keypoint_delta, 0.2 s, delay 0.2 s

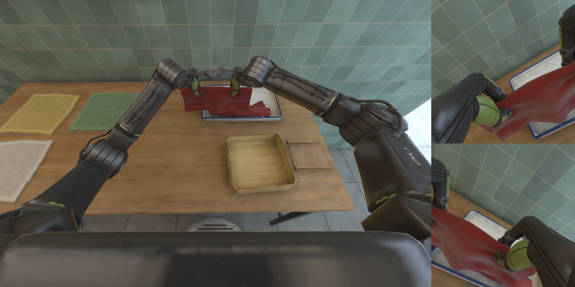R 73 428 532, -14 97 18, 1 -18 98, 1, tips 16 32 125, 24 50 126, 7 46 125, -10 43 56, -22 41 51. L -77 436 536, 16 97 18, 0 18 -98, 0, tips 16 -35 125, 25 -50 125, 6 -46 124, -10 -43 56, -22 -42 51. Base. Head 0 57. Camera 585, 0 84 54, 100 0 0

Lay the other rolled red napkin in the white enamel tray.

R500500500500499504500500495t501521493i497489496m498493496r500500500l500500500 L499500500501500500501500500t501481493i496510496m499506497r500500500l500500500 B500498500
